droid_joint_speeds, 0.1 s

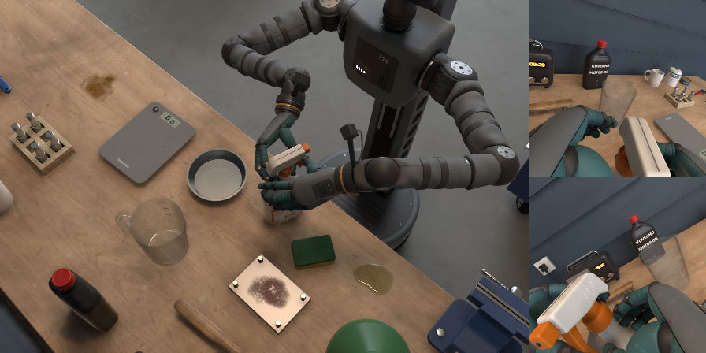R joints 73 30 -63 122 -156 73 -45, 499 52 184, 40 84 -37, 90 -43 1, 25, tips 16 32 123, 23 70 126, 5 74 127, -12 78 121, -27 64 110. L joints 110 53 -94 92 122 -44 43, 513 66 212, -12 -78 -62, -99 16 0, 96, tips 21 6 125, 21 -106 124, 4 -106 125, -13 -107 122, -28 -104 102. Torso joints 645. Camera 957 468 1232, -35 -37 -86, -69 72 -3

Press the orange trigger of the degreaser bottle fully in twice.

[0.00, -0.02, -0.01, 0.05, -0.02, 0.06, 0.03, 0.89, 0.000, 0.000, 0.000, 0.000, 0.000, 0.000, 0.000, 0.000, 0.000, 0.000, 0.000, 0.000, 0.000, 0.000, 0.000, -0.11, -0.31, 0.07, -0.43, 0.05, -0.05, -0.15, 0.00, -0.012, 0.017, -0.011, 0.000, 0.000, 0.000, 0.000, 0.000, 0.000, 0.000, 0.000, 0.000, 0.000, 0.000, 0.000, 0.000]
